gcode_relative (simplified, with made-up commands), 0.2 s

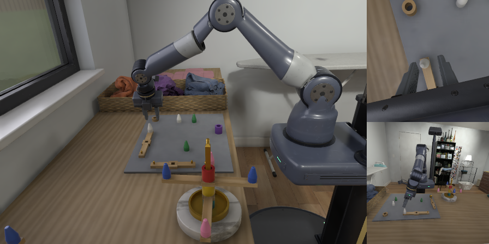R 631 -160 93, 1 -35 -94, -100 -1 0, 36. Camera 422 775 524, 8 -89 -44, -100 -6 -5

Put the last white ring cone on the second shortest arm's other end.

G91 G1 X-27.0 Y-27.2 Z13.7
